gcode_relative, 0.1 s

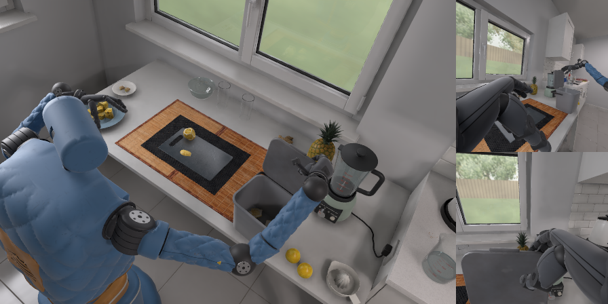R 631 -535 362, 41 51 -76, 90 -38 23, 47, tips 17 15 124, 26 78 125, 6 78 125, -15 79 121. L 422 227 266, -10 -81 -57, -81 40 -43, 96, tips 17 13 122, 29 -106 123, 6 -107 125, -18 -107 121. Camera -219 -683 1241, 60 33 -73, 58 -81 10

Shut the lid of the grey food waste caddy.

T1 G91 G1 X-14.8 Y3.9 Z-0.2 A-0.9 B-1.2 C0.7 S46.5
